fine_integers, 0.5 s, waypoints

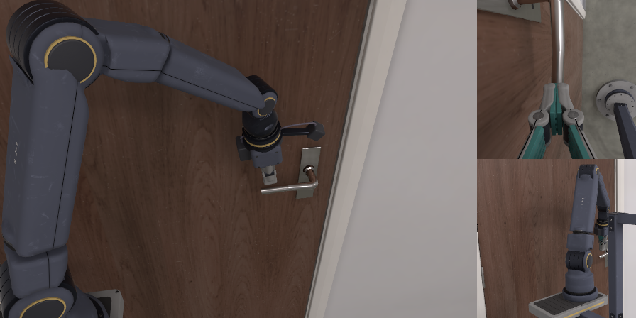R 475 237 1067, 19 24 -95, 0 -97 -25, 0. Camera 328 -329 1587, 11 76 -63, 99 -15 0
47455,23660,106653,-28772,345,-2776,0

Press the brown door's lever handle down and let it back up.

45614,16116,112503,-28747,2471,-3032,5252
